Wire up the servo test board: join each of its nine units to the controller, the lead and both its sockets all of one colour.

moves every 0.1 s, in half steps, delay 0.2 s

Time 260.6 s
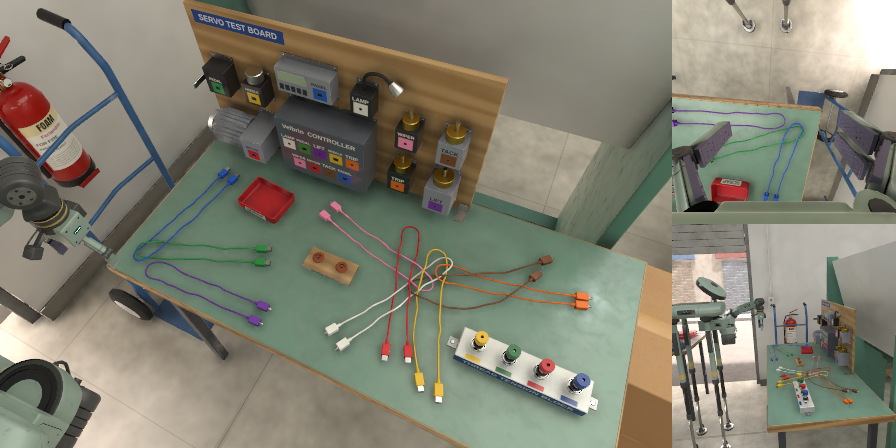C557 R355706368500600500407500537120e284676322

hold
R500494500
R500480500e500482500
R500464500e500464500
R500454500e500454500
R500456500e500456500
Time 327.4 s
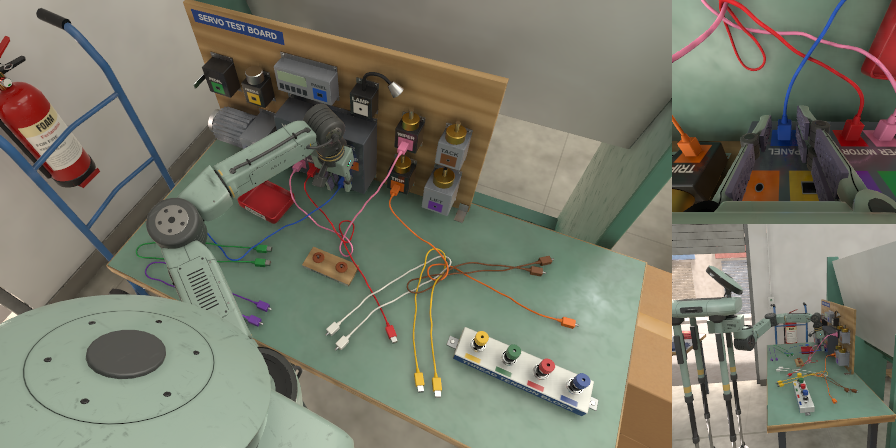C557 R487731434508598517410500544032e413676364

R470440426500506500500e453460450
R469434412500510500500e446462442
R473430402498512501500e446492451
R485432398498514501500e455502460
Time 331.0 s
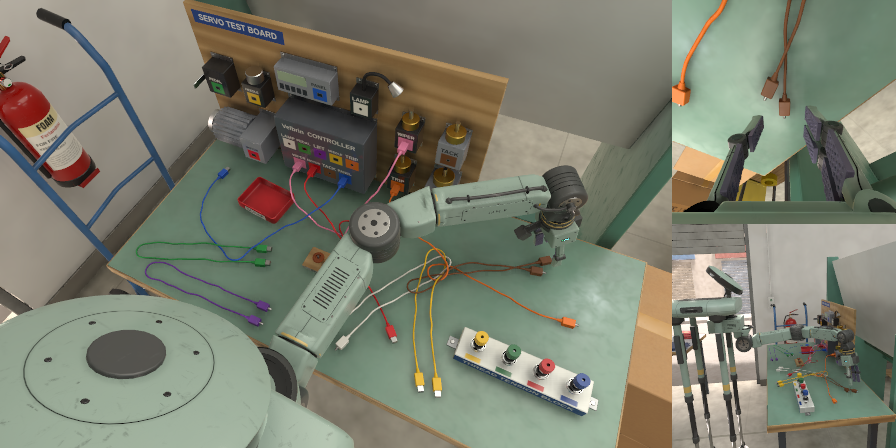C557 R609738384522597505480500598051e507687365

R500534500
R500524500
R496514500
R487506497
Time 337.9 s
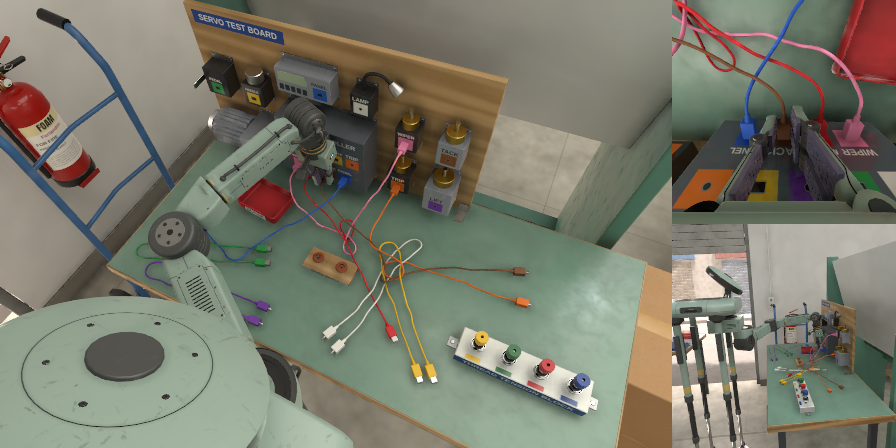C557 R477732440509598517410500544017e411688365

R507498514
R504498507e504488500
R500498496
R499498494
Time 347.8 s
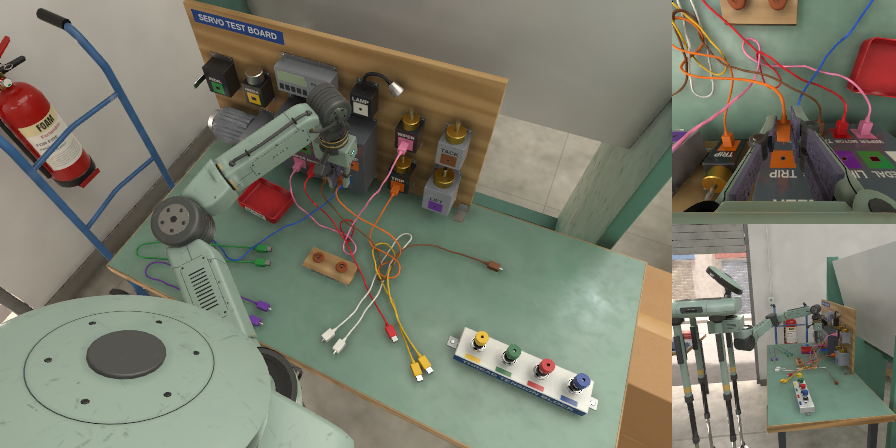C557 R489716426504600507410500545017e419676367

R509500518
R508500516500498500500
R508500516
R508500516
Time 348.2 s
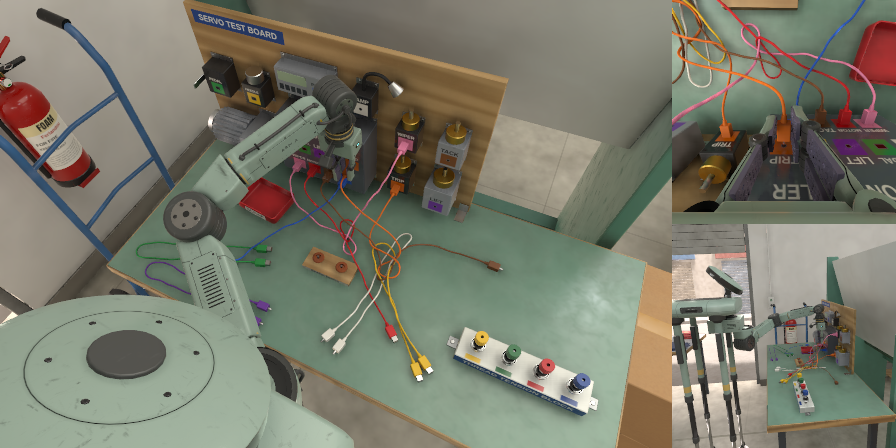C557 R491716431504600506410500544017e423677369

R510500520
R511500521
R508500516
R508500516
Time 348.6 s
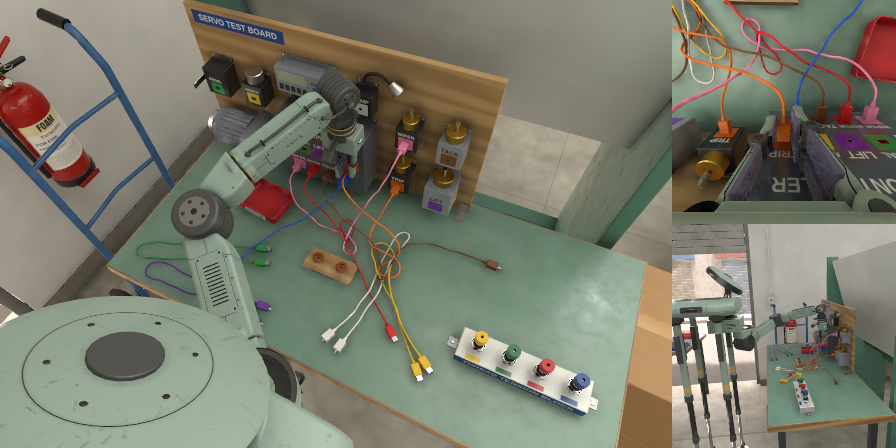C557 R492716433503600505410500544017e426677371

Re502492499
R507500514
R503500505
R498500496
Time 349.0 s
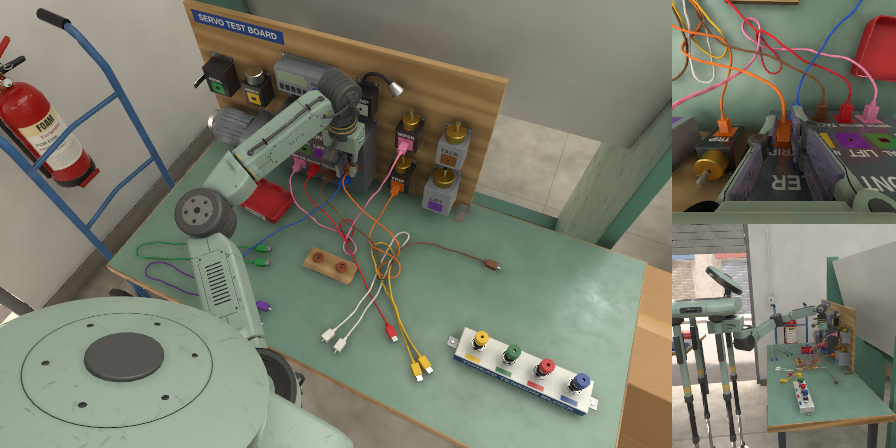C557 R492716433502600504410500544017e427676371

R497500495
hold
hold
R500498496500500500515
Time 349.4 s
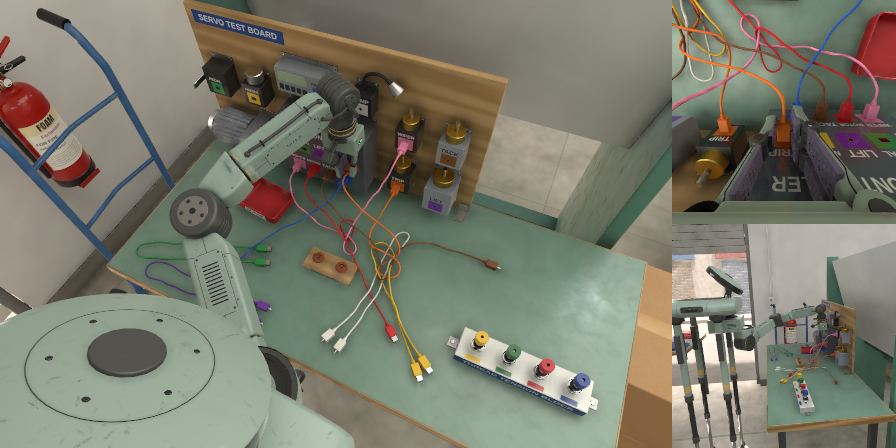C557 R492716432504600507410500544017e424676370

hold
hold
hold
hold
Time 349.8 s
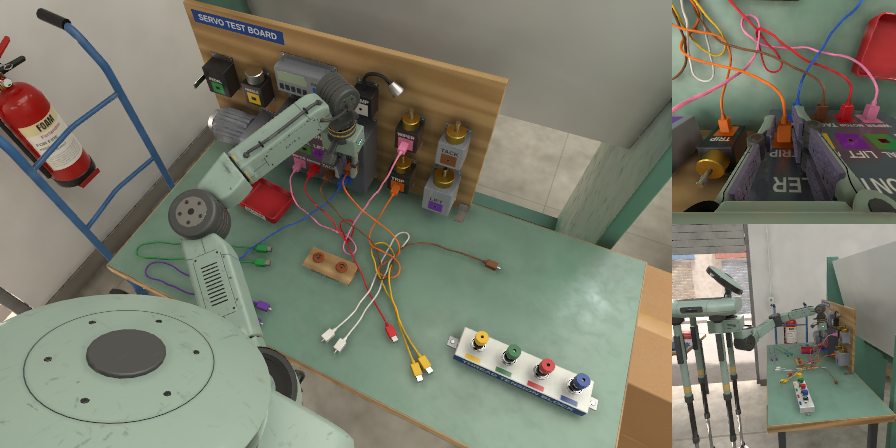C557 R492716432504600508410500544028e424676369

hold
R495492489
R485476470
R480464438500510500503e461480475
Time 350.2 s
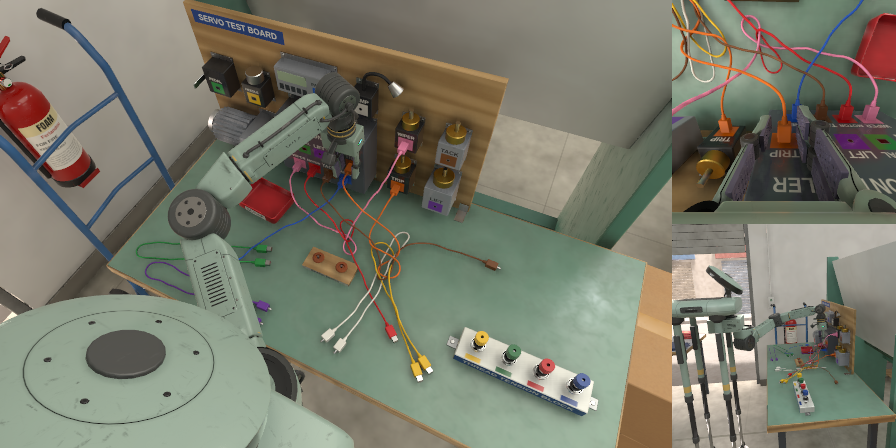C557 R491714430504600507410500544032e423676369

R482462406500524500503e447482466
R496472386498540501503e447492466
R518484375498552501500e461500475
R536496379498558501500e479508490
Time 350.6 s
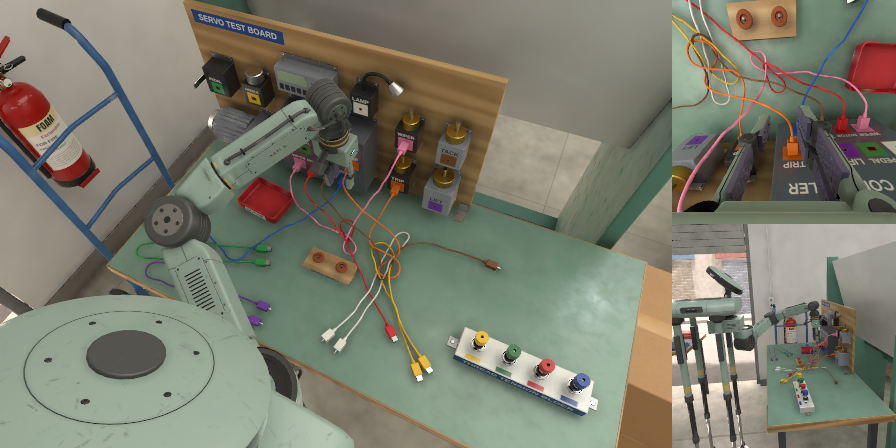C557 R489708413505600507419500558035e412673362

R545502388498562501500e496510502
R548504395497564499500e505496502
R552508402497564499500e513484503
R552510407497564499500e521494512
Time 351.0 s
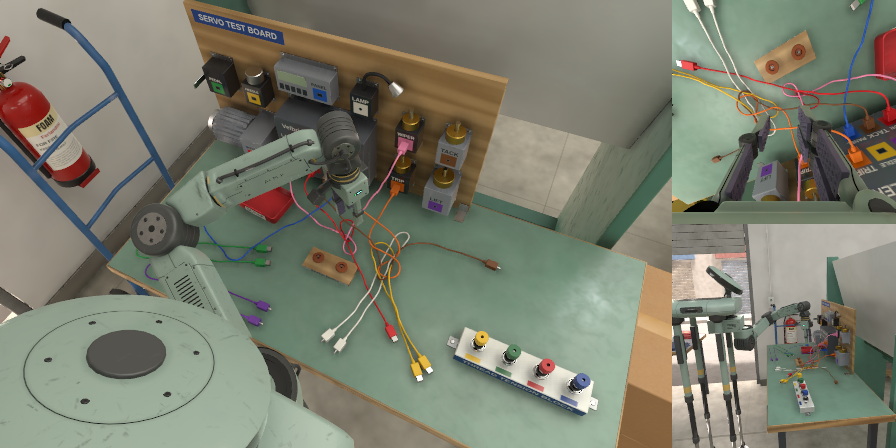C557 R497708388507600505452499588035e410673361

R552512411497564499500e531508522
R551514414497564499500
R550514412498564501500
R552516411498564501500
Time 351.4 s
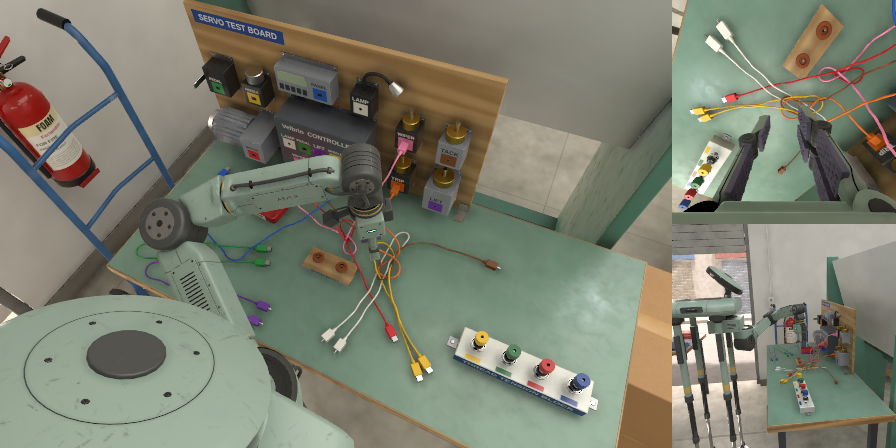C557 R508710369508600501498499600035e416673365

R553518413497564499500e563512531
R554522411499564498500e569512530
R554526406499562498500e580512529
R557532400497562499500e595512529
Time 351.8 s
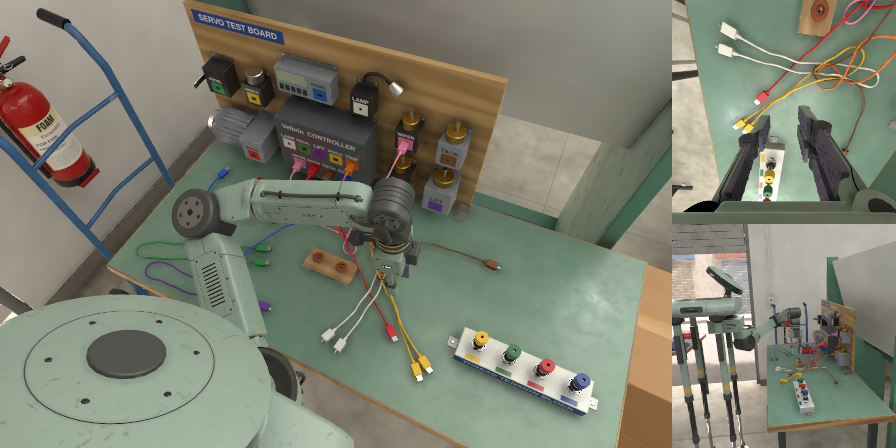C557 R520714349507600497544500590035e430676372

R559540399498560501500e606512525
R557552404500554500500e608518520
R550566412499546498500e599522511
R538570434499532498500
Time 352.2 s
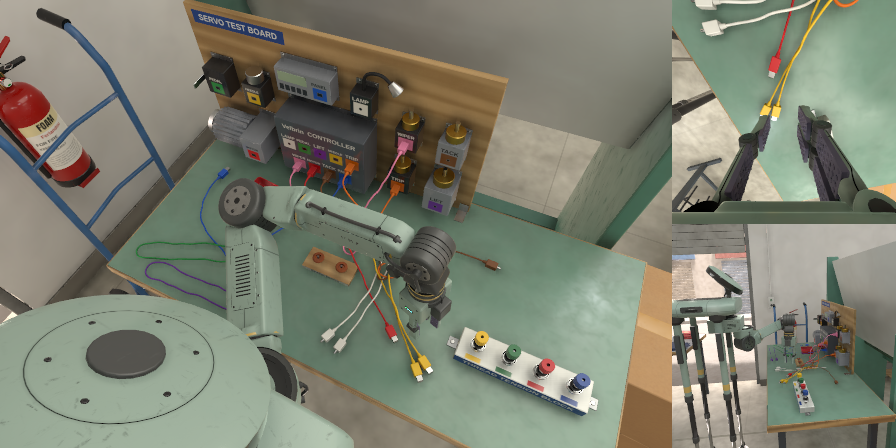C557 R532723328505600494579500561035e453679377

R521564462499516498500
R509546487
R503522496
hold
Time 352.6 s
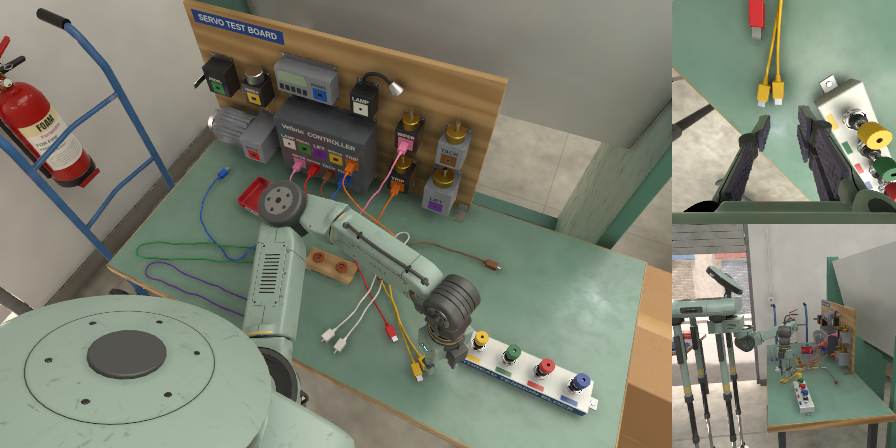C557 R537736318504600493588500548035e465684378

hold
hold
R504522496
R510542488
R509546491
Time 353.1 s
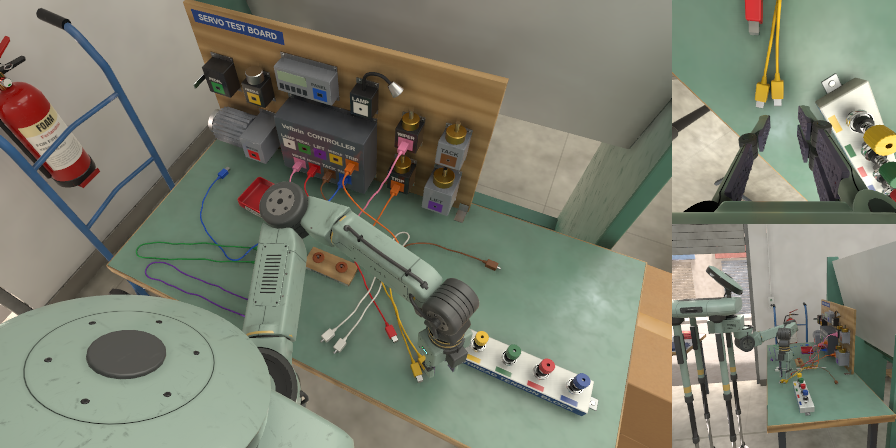C557 R538738317504600493587500548035e465685378

R504538496e505514502
R498526501e498508501
R496514502e496504500
R492506506
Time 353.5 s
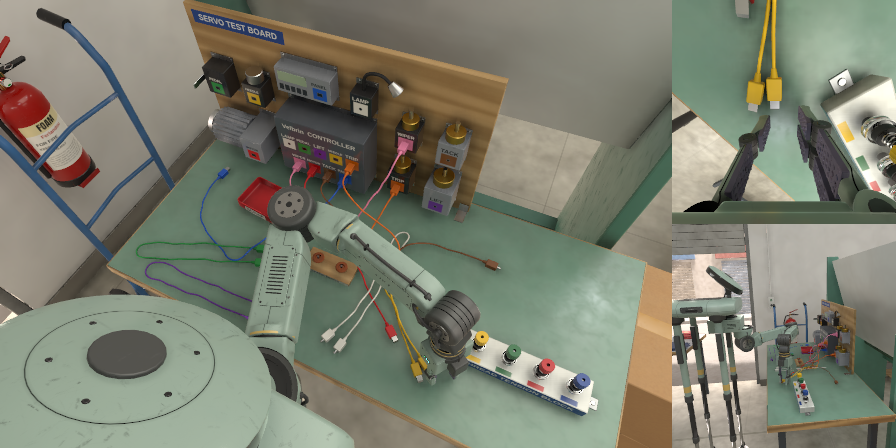C557 R539746316504600493587500548035e467689379

R487502509
R483500502
R480500496
R485500505
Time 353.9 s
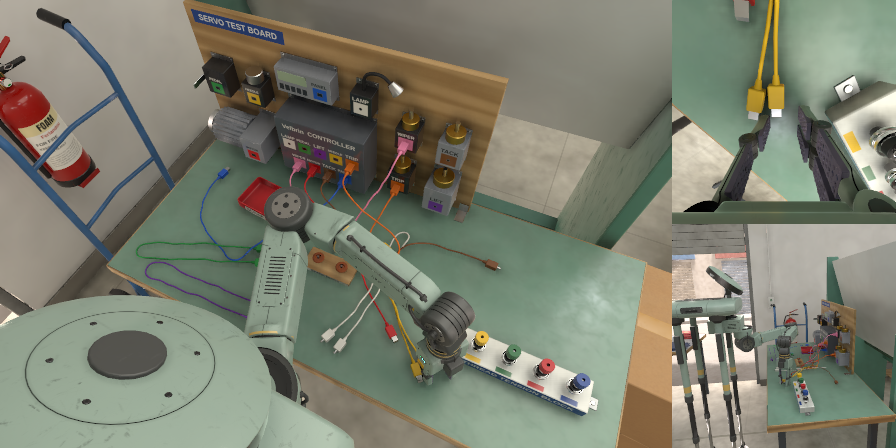C557 R537748317504600493587500548035e464689379

R494500519
R493500530
R486500534
R481500534
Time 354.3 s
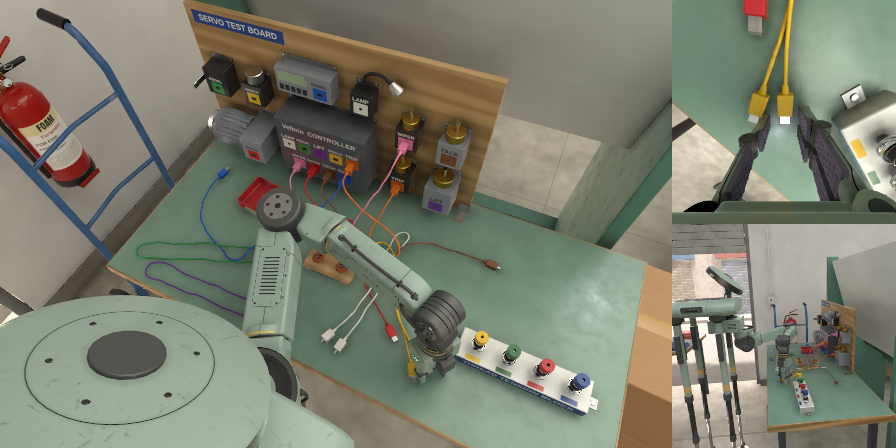C557 R534748320504600493587500548035e459690379

R483500533500502500500e459498498
R488500521e474494497
Re491498500
R500500500
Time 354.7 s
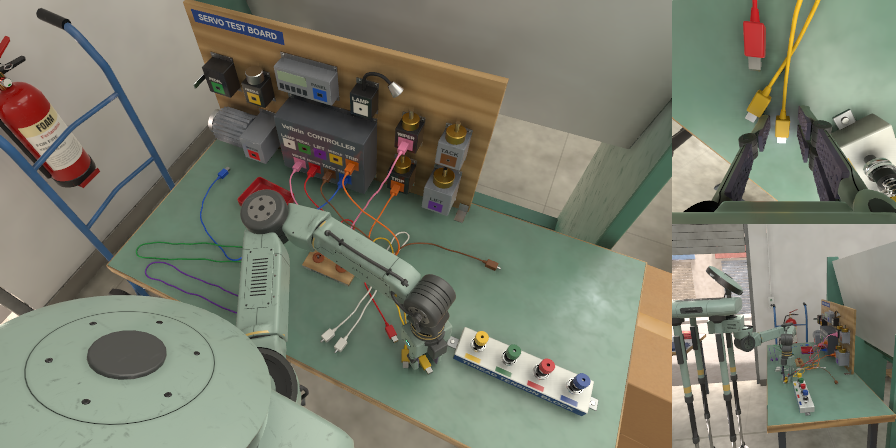C557 R531747327505600492588500548035e451691379

hold
hold
R501500497500506500500
R500502496500512500465
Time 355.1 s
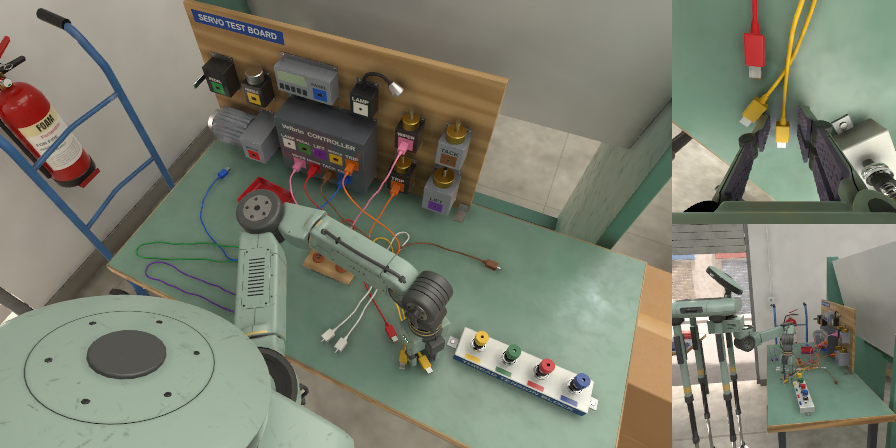C557 R530748327504600492588500548035e451691379

R500502496
R499500498500504500500
hold
R500500500
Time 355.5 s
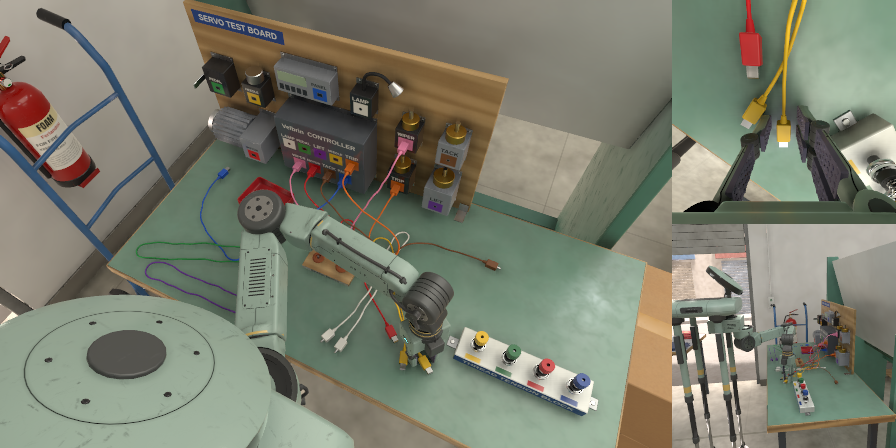C557 R531748326504600492590500543025e451691379

hold
hold
hold
hold
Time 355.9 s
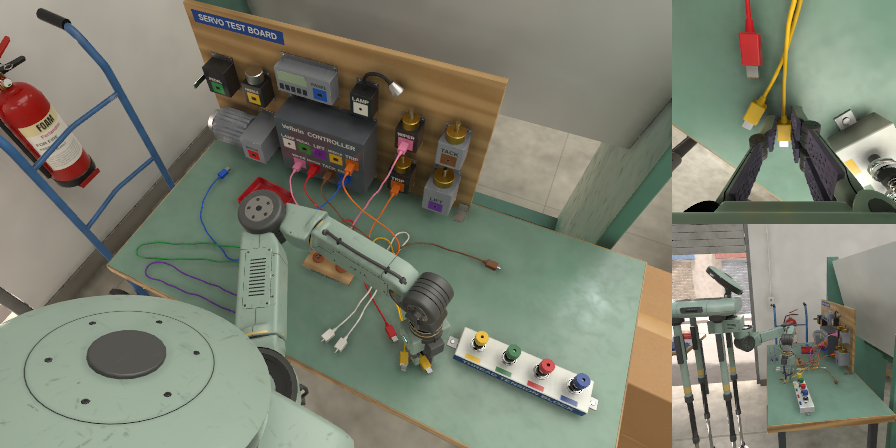C557 R530748326504600492591500542017e451691379

hold
R497474504
R490446512500496500500
R476426528500484500500
R462416546498468501500e434460484
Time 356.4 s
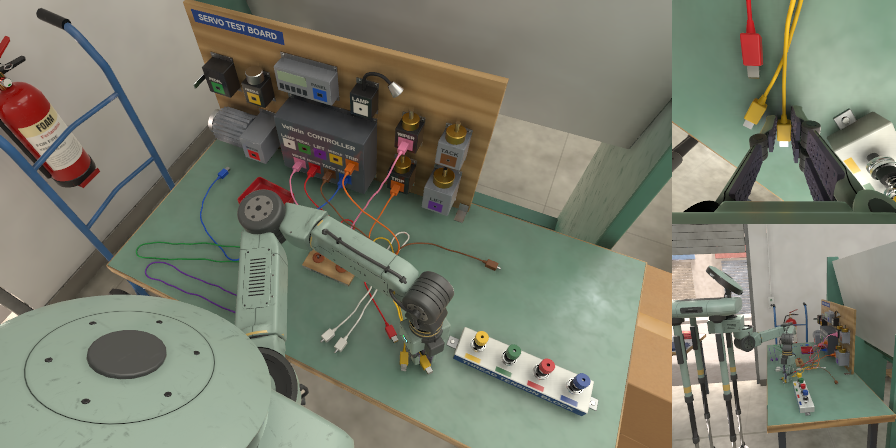C557 R530744327504600492590500543017e450689379

R450416561498456501500e414458476
R444424571501448502500e407464471
R441438574501442502500e406470464
R441448574498440501500e413478461
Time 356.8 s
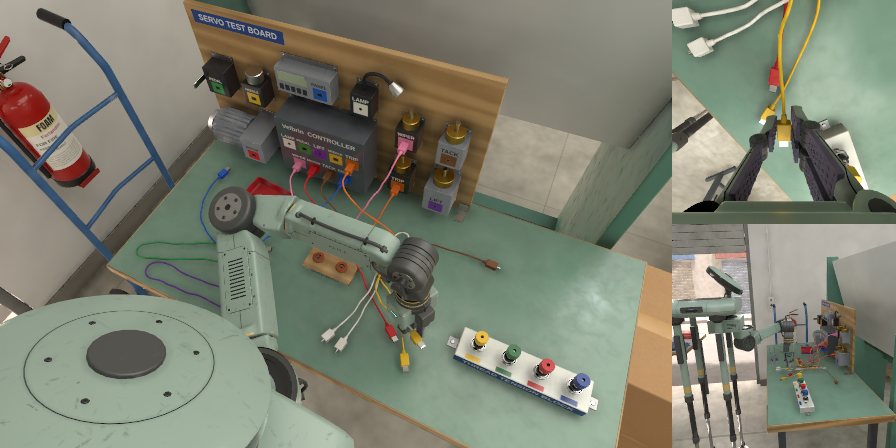C557 R521726338506600493576500564017e432681374

R439456575498440501500e419482458
R443462573501440502500e430480459
R446470572501442502500e442480460
R446474572501440502500e446480460
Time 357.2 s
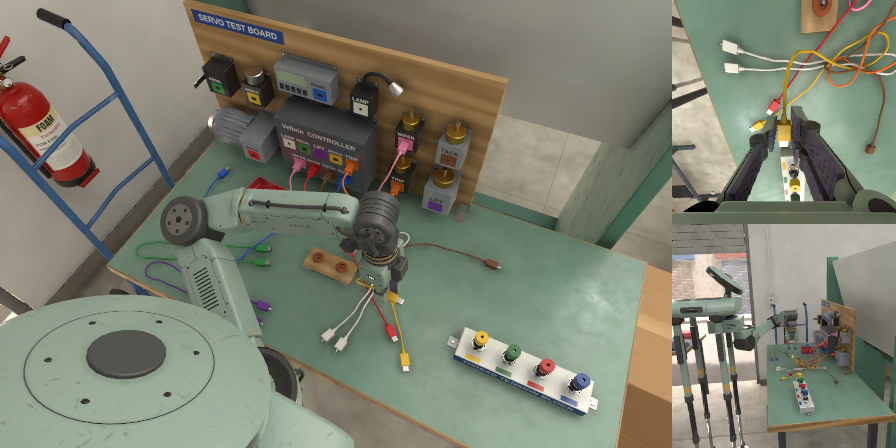C557 R508715354509600495541501591017e415677365

R446478572501440502500e453482461
R448482571501440502500e462482463
R448486575500440500500e464482464
R448488575502442499500
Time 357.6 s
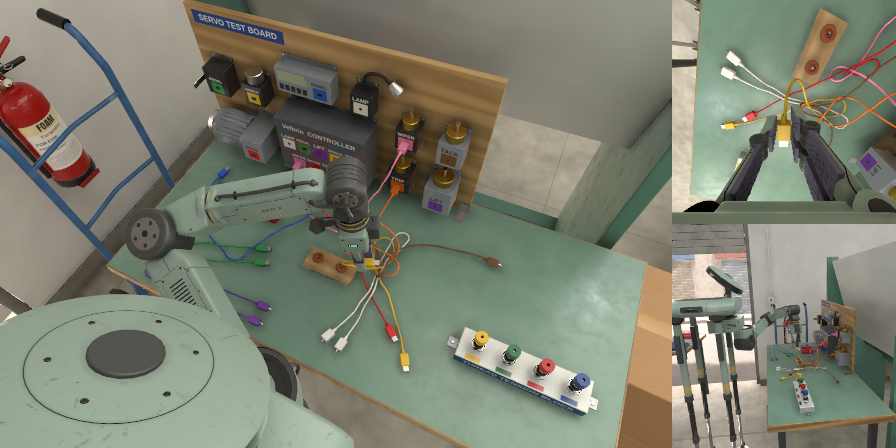C557 R497710369509600500497501600017e404673357

R446492581503440501500
R447496582501442502500
R448502589501440502500e490486485
R449508595503442501500e498486492
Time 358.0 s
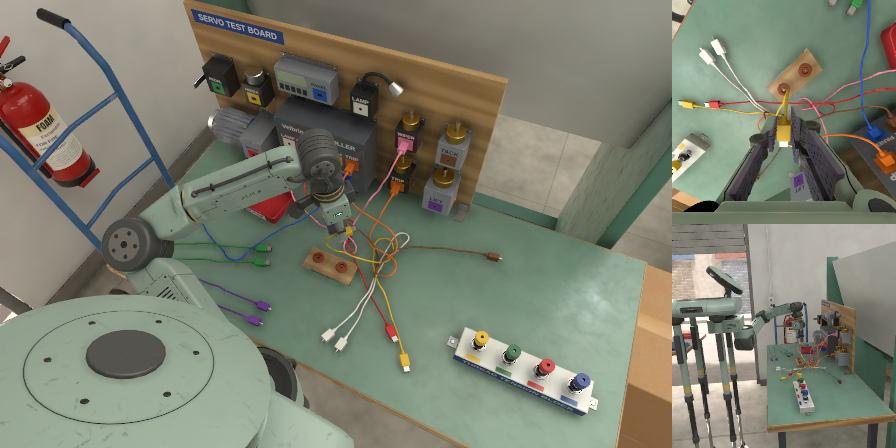C557 R484707389508600504449501586017e399671351

R455516606503442501500e509492504
R464526612500448500500e521500519
R488532609501458502500
R509532598503470501500
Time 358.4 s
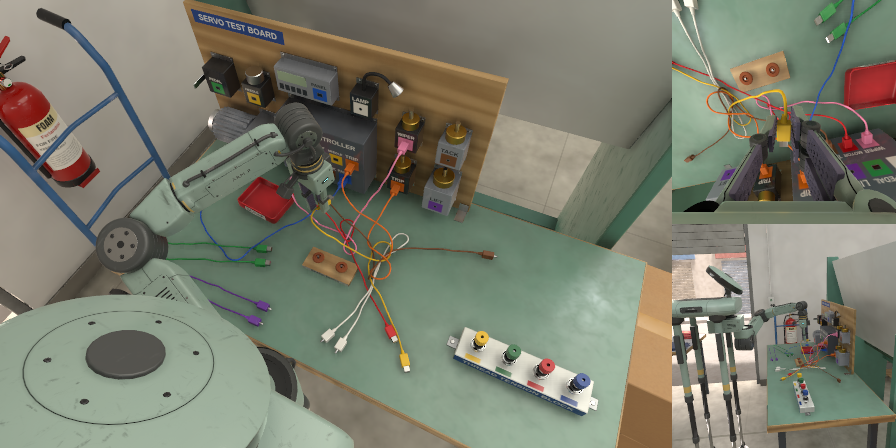C557 R475710408506600506421501561017e401669352

R522524580503482501500
R524512557
R517504529e522498513
hold
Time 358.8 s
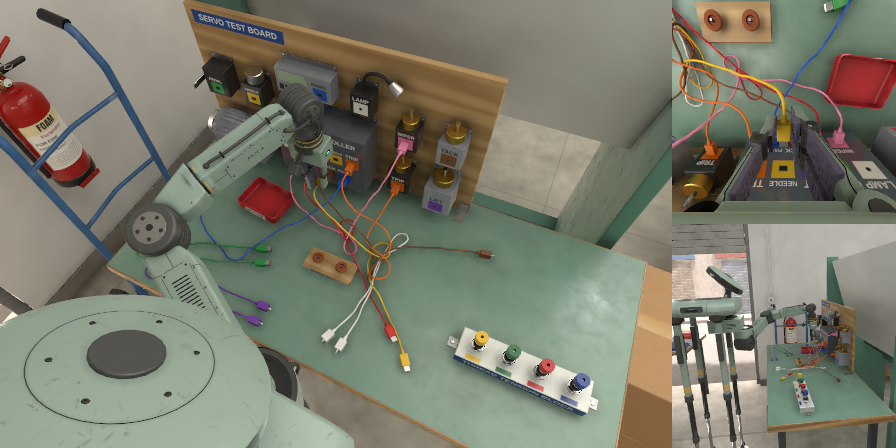C557 R476716428504600506410501544017e411672361

hold
hold
R508500507500500500500
R513498518500498500500
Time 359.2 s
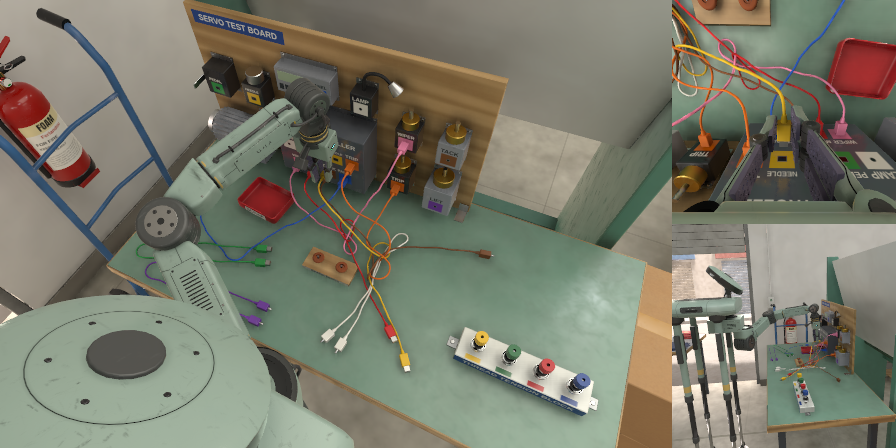C557 R477716429504600508410500544017e412671362

R513500522
R512500519503500501500
R509500518
R508498516
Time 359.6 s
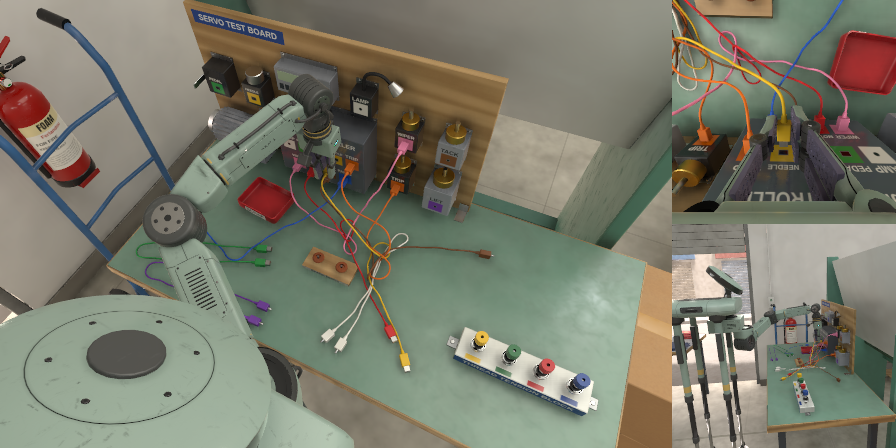C557 R480716433504600507410500543017e416672364

R509500518
R510500520
R513500522
R514500524
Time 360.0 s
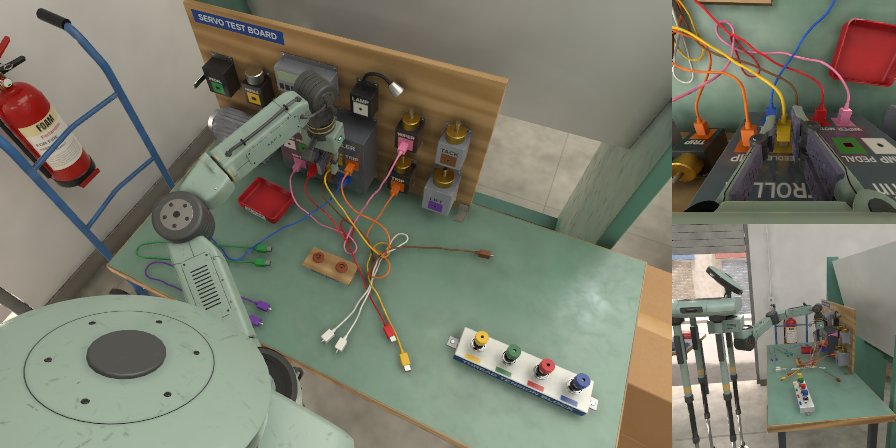C557 R481716436503600508410500543017e420672366

hold
hold
R508502516
R507502514
